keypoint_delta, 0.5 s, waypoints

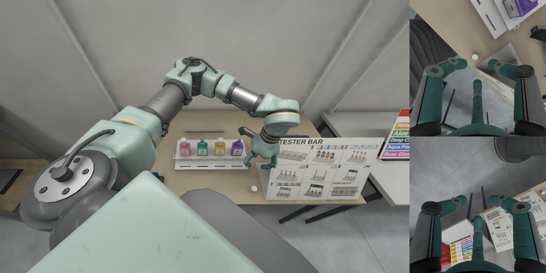R 550 299 -114, 0 100 0, -46 0 89, 44, tips 0 -30 147, 26 15 146, -26 16 147. L 197 491 288, -1 100 1, 14 -1 99, 43, tips 0 29 146, 26 -15 147, -26 -15 146. Base. Head 38 50. Camera 1517, 0 76 65, 100 0 0

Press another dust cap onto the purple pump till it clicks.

R499500501500499499500499499i500500500m500500500 L528540465511501491490500506t500499500i499500500m500500500 B500500500
